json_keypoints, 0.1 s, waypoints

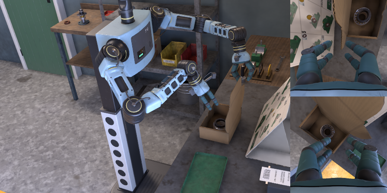R 476 -73 212, 39 20 -90, 63 -77 10, 37, tips 19 -26 131, 19 27 132, -19 27 131, -19 -28 131. L 572 161 221, 25 -30 -92, -97 -6 -24, 33, tips 19 25 131, 19 -24 131, -19 -24 131, -19 25 131. Base. Camera 908 -1331 1160, -44 71 -55, 88 45 -13
{"right": {"points": [428.8, -97.0, 320.2, 457.8, -50.9, 209.5, 493.7, -95.2, 215.2], "thumb": [18.7, -26.1, 131.1], "index": [18.6, 27.4, 131.5], "middle": [-18.6, 26.8, 131.1], "ring": [-18.6, -27.6, 131.3]}, "left": {"points": [541.8, 198.0, 331.5, 546.3, 160.0, 214.8, 597.2, 163.0, 227.6], "thumb": [18.6, 24.6, 131.1], "index": [18.6, -24.2, 131.2], "middle": [-18.6, -24.2, 131.2], "ring": [-18.6, 24.5, 131.4]}, "base": [0.0, 0.0, 0.000]}

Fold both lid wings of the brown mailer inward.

{"right": {"points": [448.1, -122.9, 333.9, 475.4, -79.7, 222.7, 510.0, -112.5, 228.9], "thumb": [18.7, -24.1, 131.1], "index": [18.6, 24.4, 131.5], "middle": [-18.6, 24.8, 131.1], "ring": [-18.6, -24.6, 131.3]}, "left": {"points": [541.8, 199.1, 330.7, 546.2, 160.3, 214.2, 597.2, 162.8, 227.2], "thumb": [18.6, 24.5, 130.3], "index": [18.6, -24.1, 131.2], "middle": [-18.6, -24.0, 131.2], "ring": [-18.6, 24.4, 131.5]}, "base": [0.1, -0.1, 0.000]}
